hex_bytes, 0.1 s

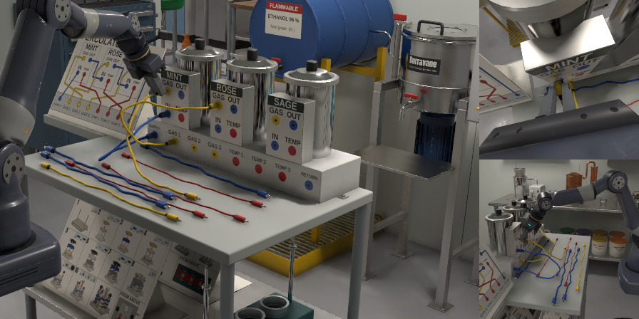R -212 515 2105, 36 85 38, 73 0 -69, 13. Base. Camera 703, 1 32 95, 100 -2 0

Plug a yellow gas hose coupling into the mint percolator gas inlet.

82F7FF821800800800FFA800800800
